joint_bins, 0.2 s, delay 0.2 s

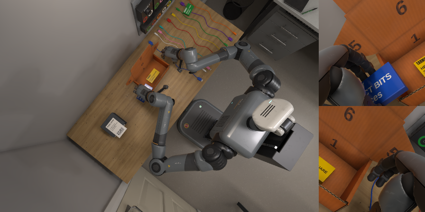R joints 33 41 -40 119 25 -87 55, 571 -113 935, 0 0 -100, 100 5 0, 58, tips 17 10 123, 27 84 125, 6 84 124, -16 85 121. L joints 39 55 -47 122 32 -83 67, 569 147 940, 0 1 -100, -100 -5 0, 50, tips 16 -13 124, 27 -80 124, 6 -80 124, -15 -79 121. Torso joints 638. Base. Camera 394 239 2068, 5 -7 -100, -81 -59 0

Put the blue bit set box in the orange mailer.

113 145 149 128 145 142 110 153 128 128 128 128 128 128 128 128 128 128 128 128 146 102 115 103 125 126 132 94 128 128 128 128 128 128 128 128 128 128 128 128 128 128 128 128
